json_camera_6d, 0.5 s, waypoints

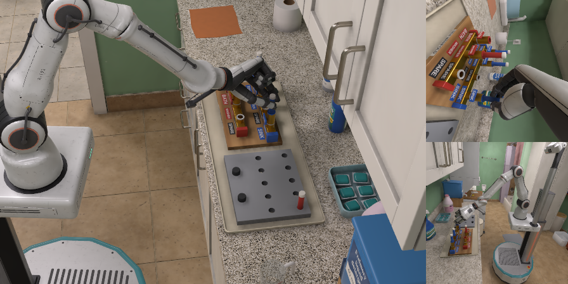R 174 -122 1818, 77 54 35, 22 -73 65, 5, tips 20 52 175, 35 80 178, 12 77 178, -14 61 79, -31 60 72. Camera 1352, 0 -71 -71
{"arm": {"position": [0.174, -0.122, 1.818], "rotation": [-0.606, 0.421, 0.675, 0.218, -0.728, 0.650], "gripper": 0.005, "thumb": [0.020, 0.052, 0.175], "index": [0.035, 0.080, 0.178], "middle": [0.012, 0.077, 0.178], "ring": [-0.014, 0.061, 0.079], "little": [-0.031, 0.060, 0.072]}}

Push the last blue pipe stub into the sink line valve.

{"arm": {"position": [0.173, -0.123, 1.818], "rotation": [-0.601, 0.428, 0.675, 0.217, -0.725, 0.654], "gripper": 0.012, "thumb": [0.020, 0.048, 0.176], "index": [0.035, 0.084, 0.178], "middle": [0.012, 0.081, 0.178], "ring": [-0.014, 0.062, 0.079], "little": [-0.031, 0.060, 0.072]}}
